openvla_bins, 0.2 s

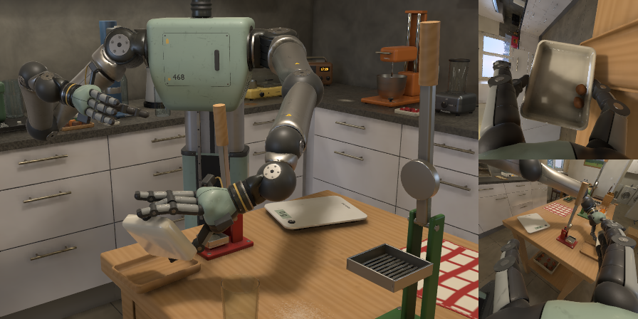R -271 -114 1312, 91 30 -30, -33 4 -94, 126, tips 0 -75 145, 23 74 147, 0 74 147, -23 74 147. L -143 139 1009, -91 42 0, 35 75 56, 94, tips 0 60 145, 23 -84 143, 0 -52 147, -23 -78 145. Camera 517, -1 -96 -27

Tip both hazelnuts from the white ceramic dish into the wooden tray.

128 128 128 128 128 128 255 128 128 128 128 128 128 128 128 128 128 128 128 124 130 129 102 137 135 161 128 128 128 128 128 128 128 128 128 128 128 128
